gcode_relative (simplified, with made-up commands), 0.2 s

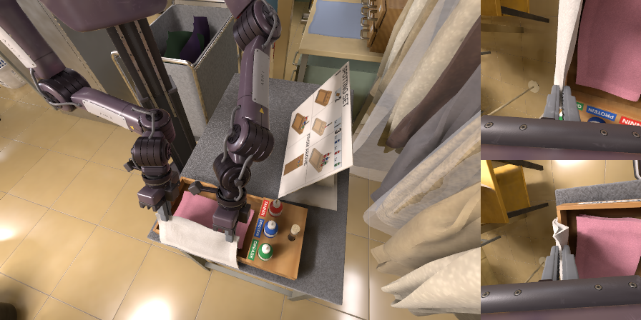R 476 -108 119, 32 -25 -92, -65 64 -40, 4. L 610 32 120, 32 -25 -92, -66 64 -40, 4. Base. Camera 776 17 701, -53 20 -83, 44 90 -6

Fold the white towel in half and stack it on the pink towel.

T1 G91 G1 X-22.9 Y21.6 Z-11.6 A-0.8 B0.1 C0.1 S0.0
T2 G91 G1 X-22.5 Y22.2 Z-11.3 A-0.5 B0.1 C0.0 S0.0
